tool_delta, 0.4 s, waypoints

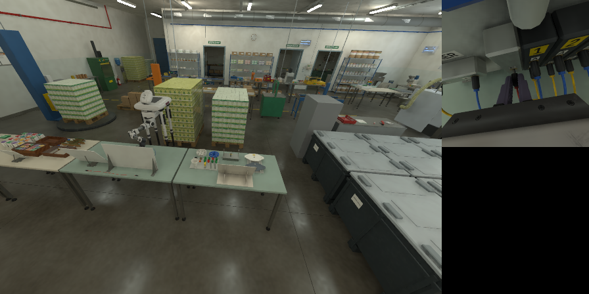R -961 1207 1533, -6 82 -57, -100 0 9, 13. Base. Camera 1331, 2 55 83, 100 -3 0

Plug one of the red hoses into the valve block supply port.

R515500510500503501487 B500500500
